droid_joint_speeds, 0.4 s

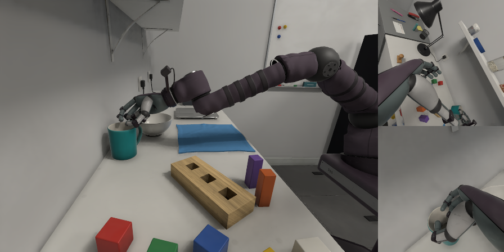R joints -26 62 -39 64 -59 -1 142, 939 -106 104, 63 54 -56, 65 -76 0, 14, tips 16 20 123, 16 62 123, 7 36 71, -9 34 62, -22 33 57. L joints 55 -47 42 116 40 32 69, 494 220 385, 81 -54 -21, -44 -81 38, 114, tips 15 24 137, 21 -109 141, 4 -109 141, -13 -110 136, -28 -111 118. Torso joints 400. Camera 786 428 298, -8 -93 -35, -100 7 3

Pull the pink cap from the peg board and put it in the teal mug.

[0.06, -0.31, 0.29, 0.14, -0.15, 0.16, -0.16, 0.68, -0.006, -0.022, 0.016, -0.002, 0.020, 0.016, 0.000, -0.002, 0.013, 0.000, -0.002, 0.010, 0.000, -0.003, 0.010, 0.00, 0.00, 0.00, 0.00, 0.00, 0.00, 0.00, 0.00, 0.000, 0.000, 0.000, 0.000, 0.000, 0.000, 0.000, 0.000, 0.000, 0.000, 0.000, 0.000, 0.000, 0.000, 0.000, 0.000]
